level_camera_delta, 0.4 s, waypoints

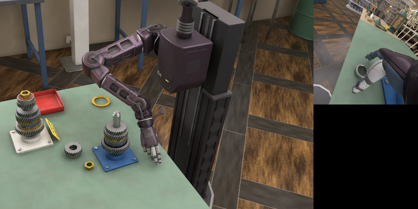R 92 966 1032, 25 97 1, 17 -4 -98, 81, tips 13 -10 103, 19 87 105, 5 90 105, -8 34 55, -18 32 49. Base. Camera 992, 6 58 81, 100 -10 0

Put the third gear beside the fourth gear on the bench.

R459348500500500497500t500500500i500502500m500500500r500500500l500501502 B500500500
